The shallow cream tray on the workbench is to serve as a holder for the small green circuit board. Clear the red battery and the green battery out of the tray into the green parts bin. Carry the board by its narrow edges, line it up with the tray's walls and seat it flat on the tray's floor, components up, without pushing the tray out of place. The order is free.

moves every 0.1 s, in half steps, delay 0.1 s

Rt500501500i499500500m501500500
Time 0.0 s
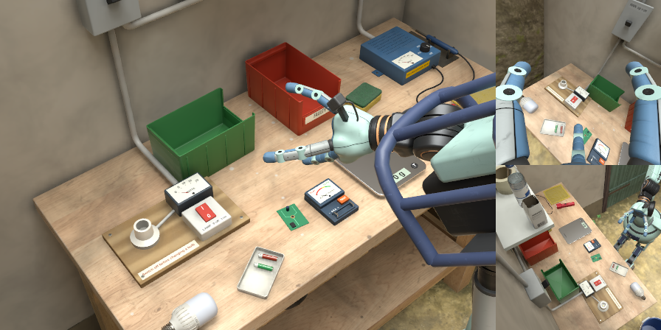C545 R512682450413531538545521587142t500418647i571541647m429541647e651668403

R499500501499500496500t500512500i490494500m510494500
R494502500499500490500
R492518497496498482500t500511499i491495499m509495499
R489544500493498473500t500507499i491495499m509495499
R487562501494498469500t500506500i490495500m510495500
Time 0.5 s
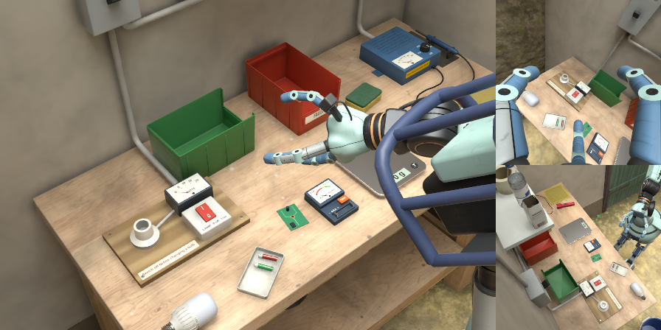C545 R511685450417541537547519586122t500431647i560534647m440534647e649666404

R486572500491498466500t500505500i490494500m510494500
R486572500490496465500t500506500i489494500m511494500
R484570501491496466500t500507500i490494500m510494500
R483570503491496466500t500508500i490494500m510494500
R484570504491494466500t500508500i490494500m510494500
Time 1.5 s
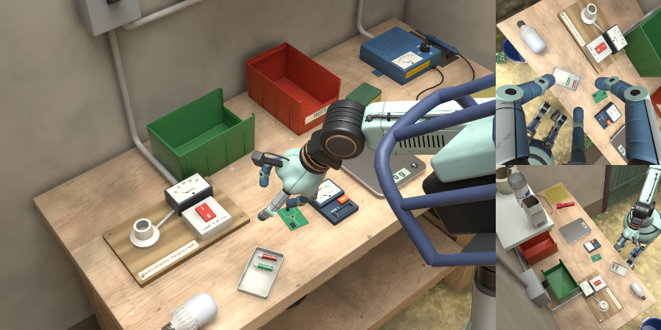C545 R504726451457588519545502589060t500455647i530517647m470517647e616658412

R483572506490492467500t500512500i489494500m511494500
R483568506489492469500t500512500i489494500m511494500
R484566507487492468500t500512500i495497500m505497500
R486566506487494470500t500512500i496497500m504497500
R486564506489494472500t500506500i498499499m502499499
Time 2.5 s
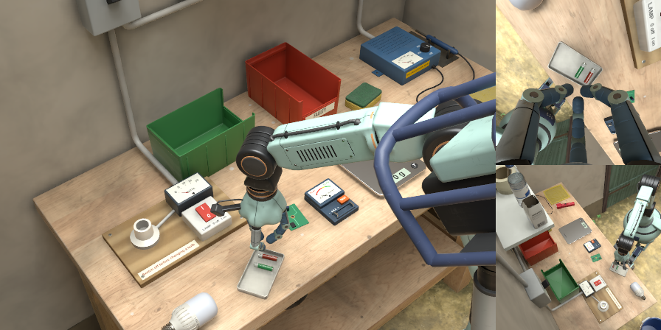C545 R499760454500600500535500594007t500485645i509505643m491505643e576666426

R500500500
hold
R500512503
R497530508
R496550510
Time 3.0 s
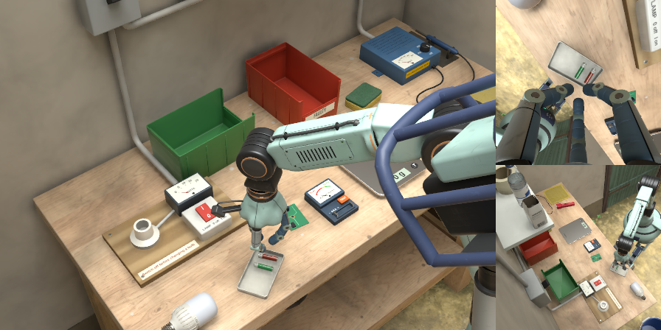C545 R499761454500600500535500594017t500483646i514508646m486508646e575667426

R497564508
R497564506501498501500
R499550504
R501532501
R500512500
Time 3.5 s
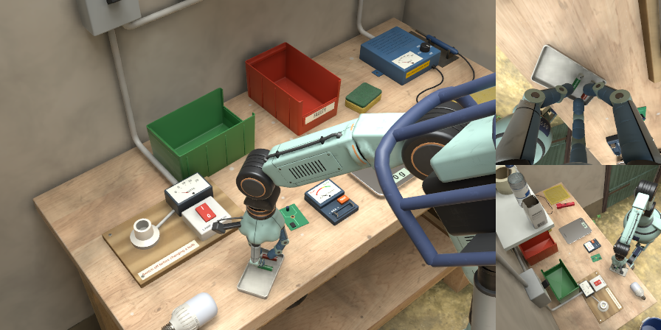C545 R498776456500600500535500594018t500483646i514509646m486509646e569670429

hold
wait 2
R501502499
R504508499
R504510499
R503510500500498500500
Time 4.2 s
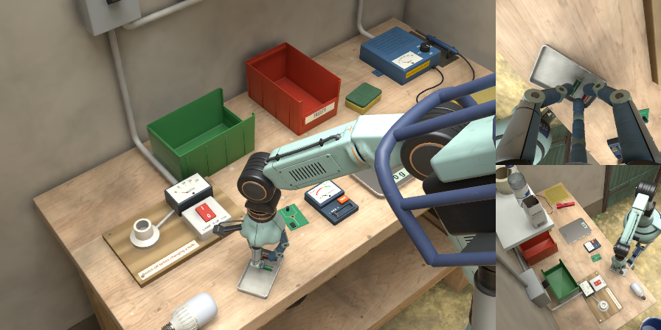C545 R498778456500600500535500594018t500483646i514509646m486509646e569670429

R501510499
R501512499
R500512500
R500510500
R500510500
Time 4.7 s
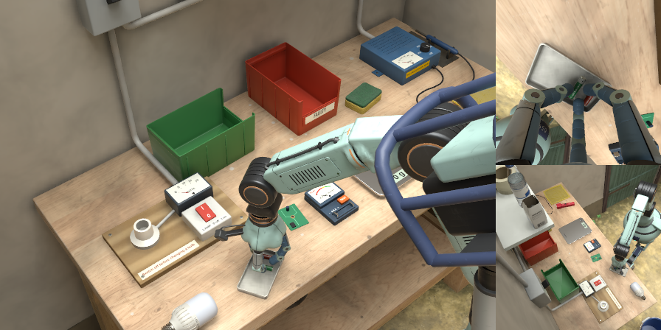C545 R499781455500600500534500594018t500483646i514509646m486509646e568671429

R500512500
R500512500
R500512500
R500500500m499500500
Ri501500501
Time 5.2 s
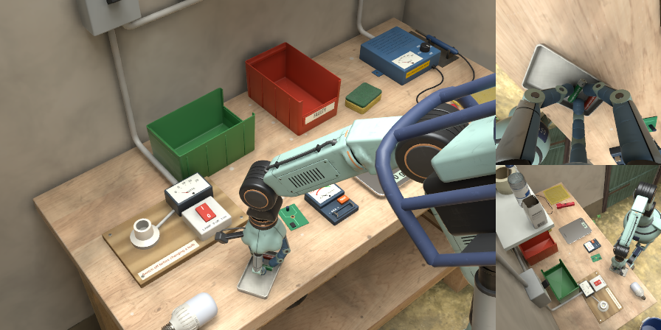C545 R499783455499600501534500594017t500483646i514509646m486509646e567671430

hold
hold
hold
hold
Rt500505500i496498500m504498500
hold
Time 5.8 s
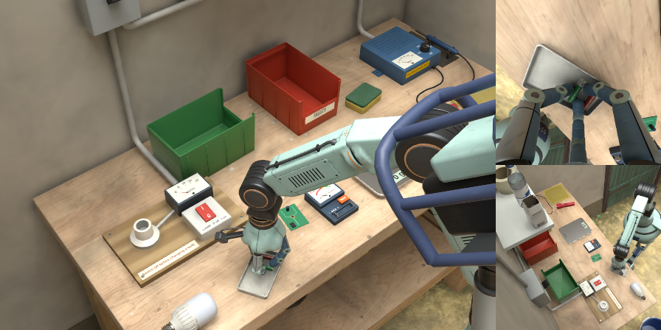C545 R499783455500600500534500594018t500483646i514509647m485509646e567671430

Rt500502500i499499500m502499500
Rt500503498i496497497m504497497
Rt500504497i494496496m505496496
Rt500506497i493495496m506496496
Rm505496498
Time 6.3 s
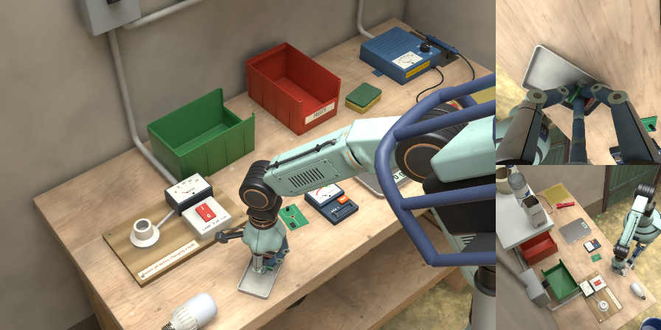C545 R499783455500600500534500594011t500485646i511507645m489507645e567671430

hold
R500500500m503497499
R500496500
R500490500
R500480500
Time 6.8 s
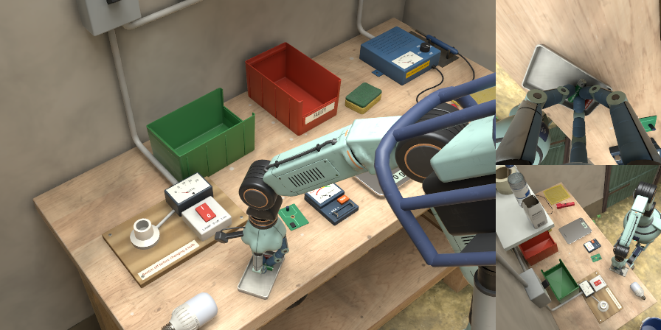C545 R499783455500600500534500594007t500486646i508506644m492506644e567671430

R500472500
R500468500
R500472500
hold
hold
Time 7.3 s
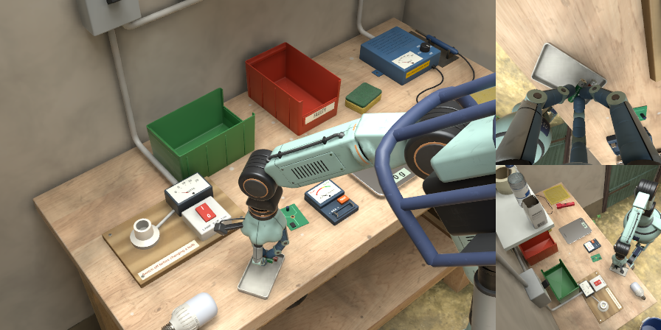C545 R499775455500600500534500594007t500486646i508506644m492506644e570670428

hold
R500496500
R500486500e500488500
R500474500e499474501
R499462501e499462501
R499452501e501458499
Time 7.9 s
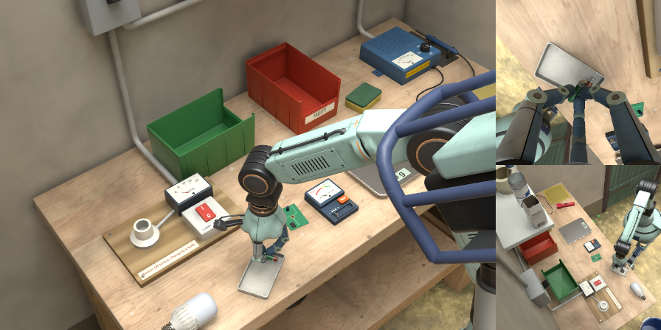C545 R499772455500600500534500594007t500486646i508506644m492506644e571667428

R499450501e504458499
R500454500e501460499
R500460500e500460500
R499462501e499458501
R499456501e499454501
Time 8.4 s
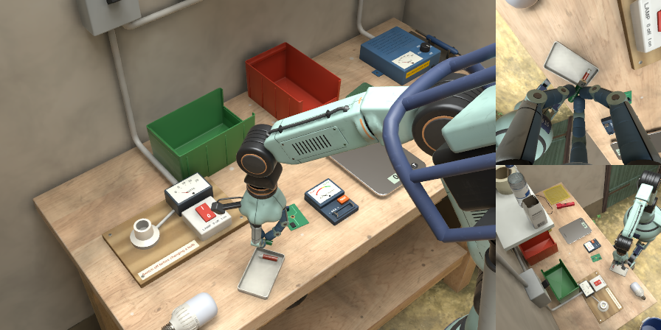C545 R499759456500600500534500594007t500486646i508506644m492506644e571655428

R499456501e499454501
R500458500e497454500
R500460500e497452500
R500462500e496450501
R500472500e492452503
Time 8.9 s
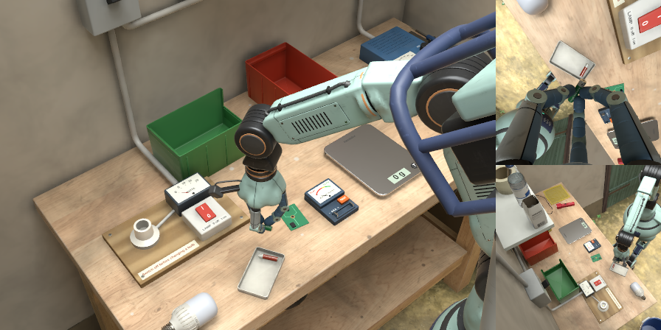C545 R498748456500600501534500594007t500486646i508506644m492506644e570643428

R501486499e487462504
R503500497
hold
hold
R501492499499500501500
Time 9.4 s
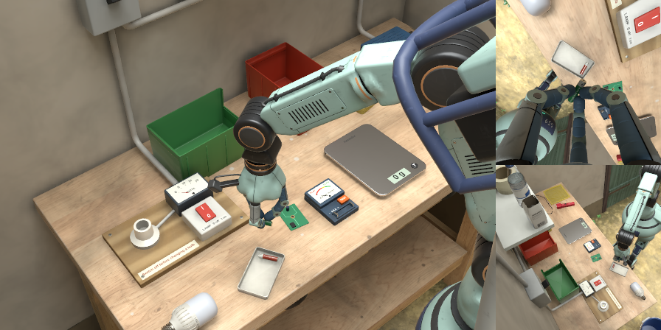C545 R498744456500600500534500594007t500486646i508506644m492506644e568635429

hold
R493498510500498500500
R489496525501498501500
R483494542504496507500
R473496561509490511500
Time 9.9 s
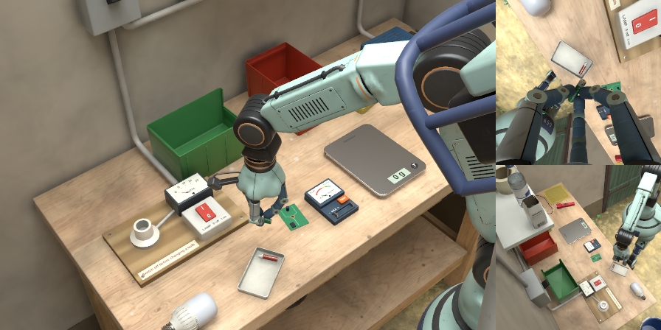C545 R498743458499600500533500594007t500486646i508506644m492506644e568636430

R469498571513484518500
R469498574516480521500
R472498574518480521500
R468500578520480523500
R465502581520480520500
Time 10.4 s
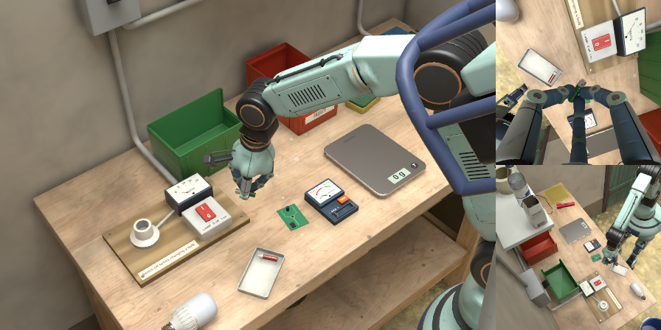C545 R490743477483598510519493598007t500486646i508506644m492506644e567637434

R463500585521478518500
R461500588521478516500
R459500589520478511500
R458500591520478508500
R456500592518478504500
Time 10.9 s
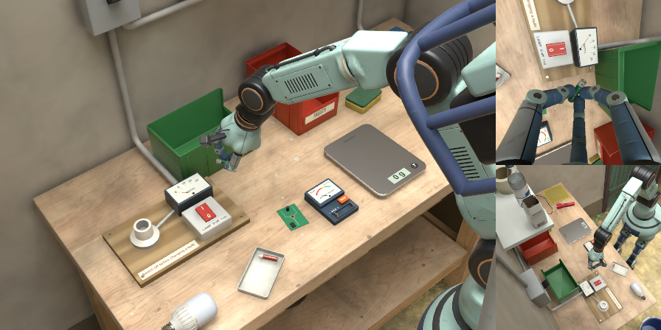C545 R479743500466591522501477597007t500486646i508506644m492506644e562642442

R458502591517478503500
R458504591513478501500
R458504591511480500500
R458510591510480499500
R458514591510478499500
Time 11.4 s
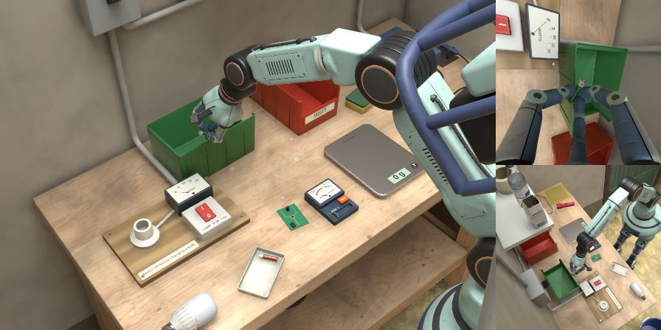C545 R467743526460588526482464591007t500486646i508506644m492506644e554656456

R458520591510478499500
R461526582507482499500
R466530568506486500500
R473528552504490501500
R480522534
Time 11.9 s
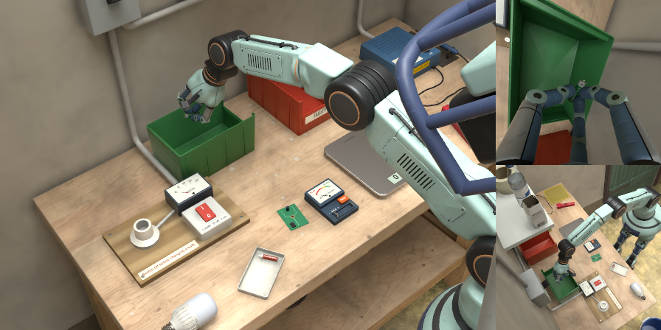C545 R457750548458587524465459584007t500486646i508506644m492506644e544682472

R489514520
R494506508501500501500
hold
R499498501
hold
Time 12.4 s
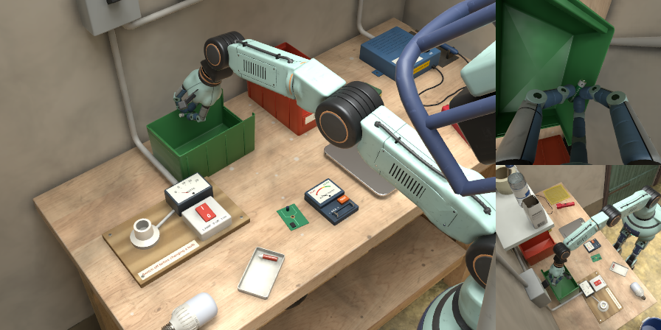C545 R454754553456587524463458583007t500486646i508506644m492506644e542695476

hold
R503514497500502497500
R504530496497504494500
R503546494496504493500
R504560493496504493500
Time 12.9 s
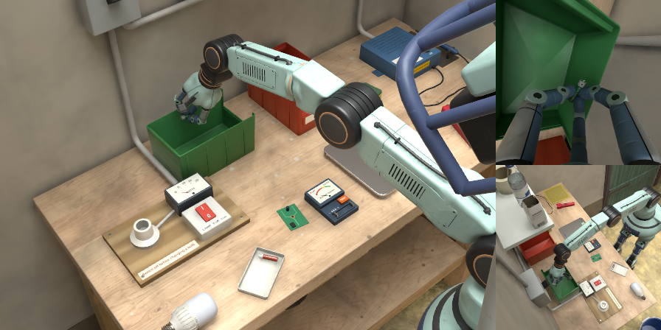C545 R455757553458588524464459584007t500486646i508506644m492506644e542696476

R503564494497504494500
R501568496499502496500
R500560497
R499546499
R499536499
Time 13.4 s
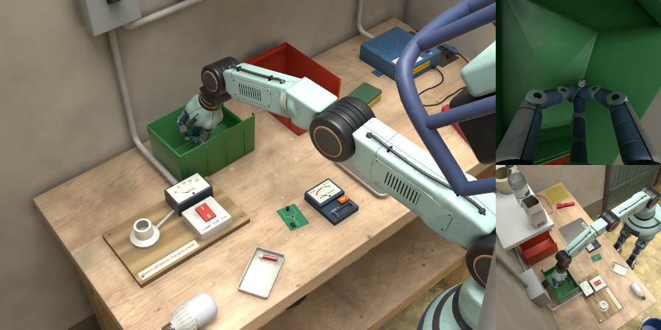C545 R455774552463590523464463586007t500486646i508506644m492506644e540705476

R499528501
R499518501
R499514501
Rt500503499i500498500m500498500
Rt500499500i504501501m496501501
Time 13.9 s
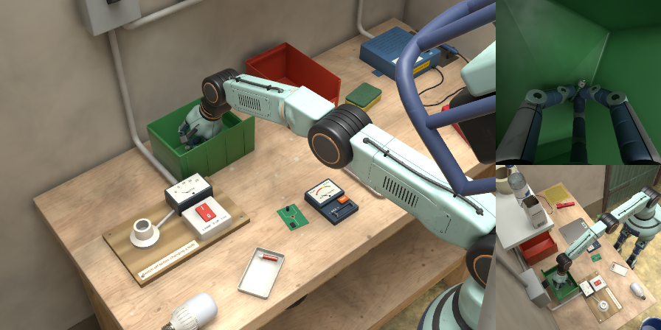C545 R455781552463590523464463586007t500486646i508506644m492506644e539710477

Rt500497500i507502502m494502502
Rt500497500i507502502m493502502
hold
Rm498501501
hold
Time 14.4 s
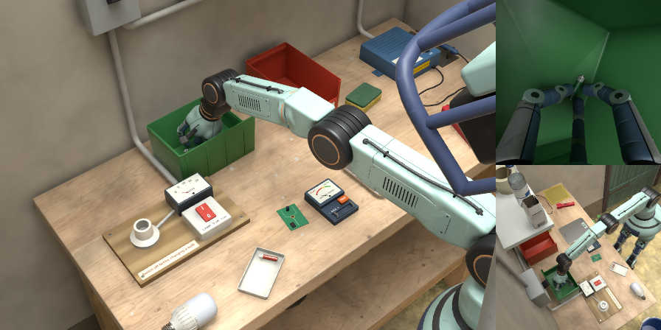C545 R455781552463590523464463586017t500483646i514508646m486508647e539710477

hold
R501484499
R503466497
R506442497
R507426496
R510414487497502500500
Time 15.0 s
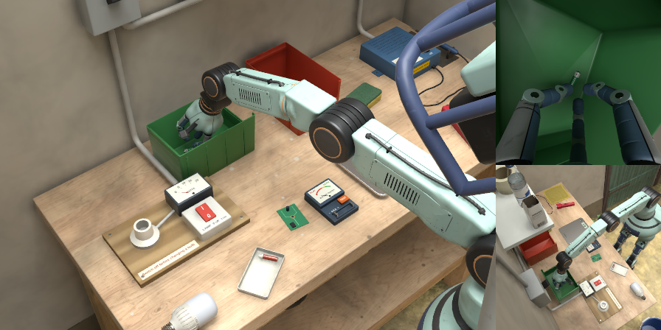C545 R456774552463590524464463586018t500483646i515508647m485509647e540704476

R514408477496504499500
R525416455493510499500
R534434432490516499500
R541450416489520497500
R545466412487522496500
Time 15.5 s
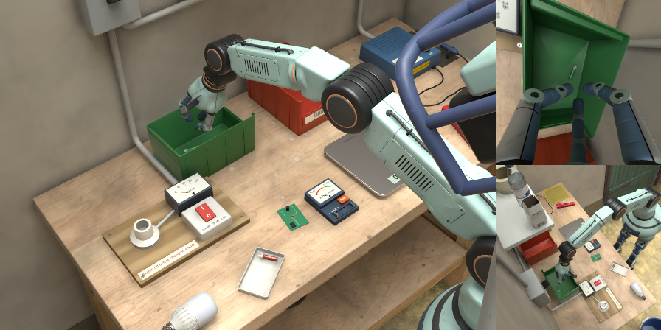C545 R461752542465591522470467590018t500483646i515508647m485509647e545677469

R546486408486522497500
R548502407487520496500
R548514409487520496500
R549522408487520496500
R548526409487520493500
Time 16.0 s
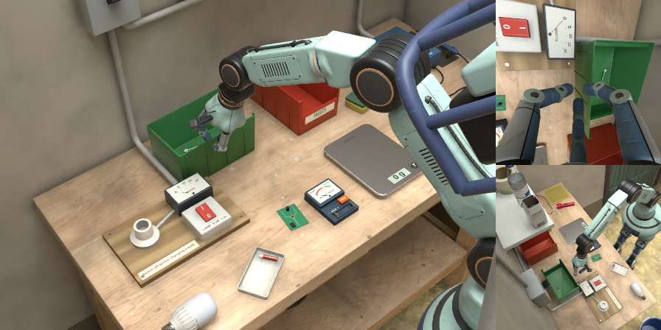C545 R472748519470593519487476596018t500483646i515508647m485509647e554654454

R546528411486520492500
R546530414487520490500
R548534412486520489500
R545534415486520486500
R544536414484520484500
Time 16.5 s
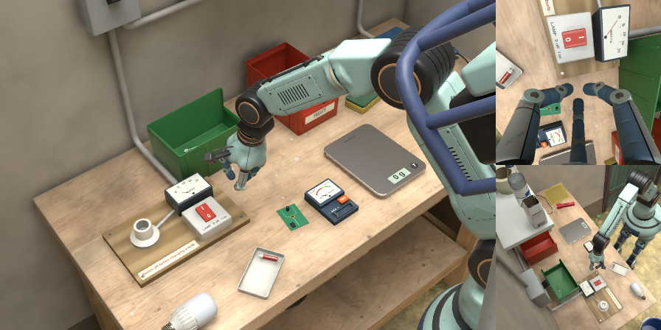C545 R487757492480597512507489599018t500483646i515508647m485509647e559645444

R541538414486520483500
R537542415487520484500
R532546422490518484500
R528546432491516486500
R517544452493510490500
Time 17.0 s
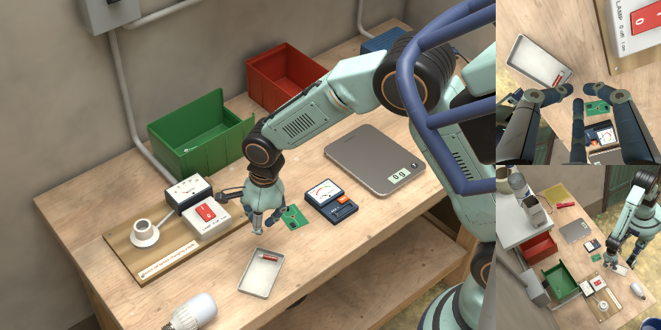C545 R498768469495600503524498597018t500483646i515508647m485509647e557644438

R508540472496506496500
R506524489497502497500
hold
R500500500500500500500
hold
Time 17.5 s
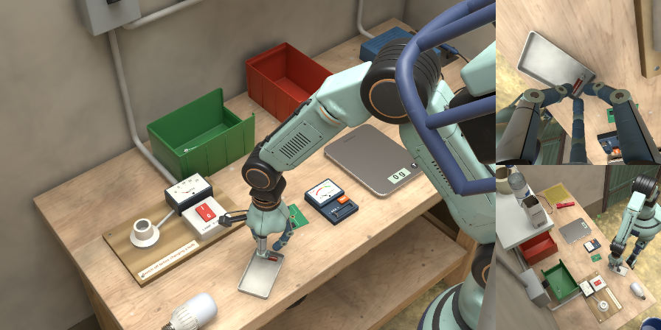C545 R501776461500600500530500596018t500483646i515508647m485509647e553647438

hold
R500512500
R501524499500502500500
R501524499
R500518500
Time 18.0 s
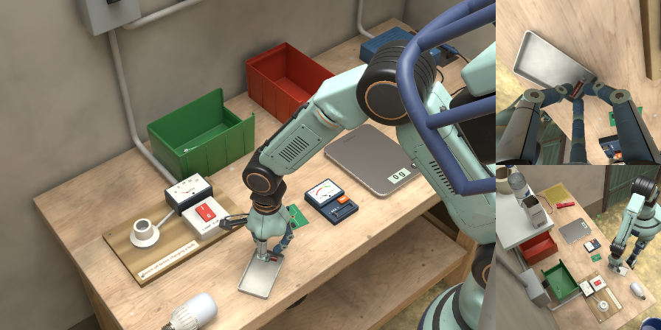C545 R501779461500600500531500595018t500483646i515508647m485509647e551648439

R500510500
R500506500
R499502496
R499500493
R497500492
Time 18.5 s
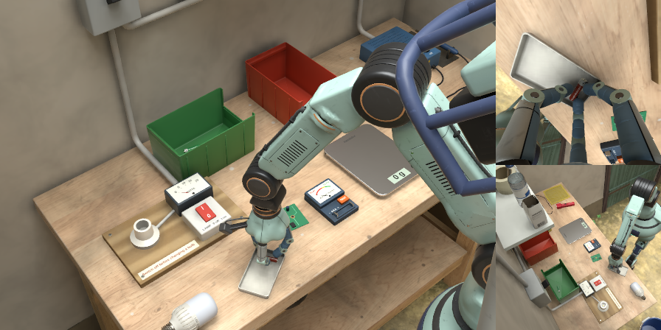C545 R501781461500600500531500595018t500483646i515508647m485509647e550649439

R497500492
R497500492
R497500492
R499498496
R499492499
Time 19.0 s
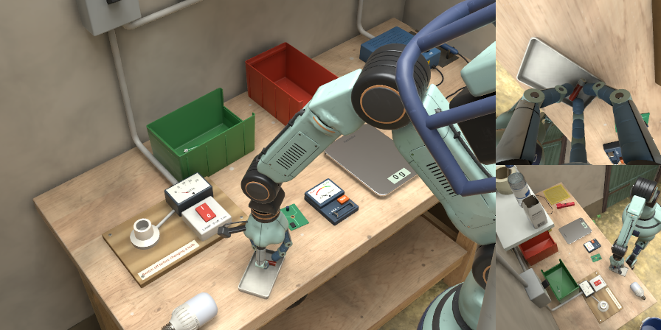C545 R500781458500600500531500595018t500483646i515508647m485509647e549649438

R501486501
R503484503
R503482506
R500482506
R500490503
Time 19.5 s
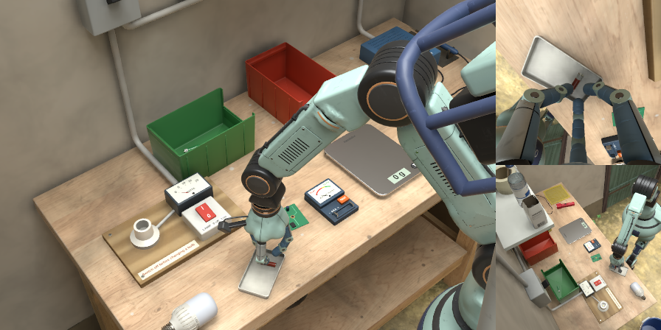C545 R501777459500600500531500595018t500483646i515508647m485509647e552647437

hold
hold
R499506496500484500500
R497512494501470501500
R497516494500478500500
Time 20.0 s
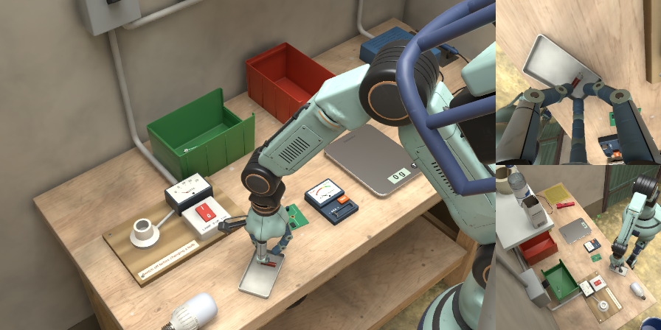C545 R500777458500600500523500597018t500483646i515508647m485509647e552647437

R499514499500492500500
R500514500
R500512500
R500512500
R500512500
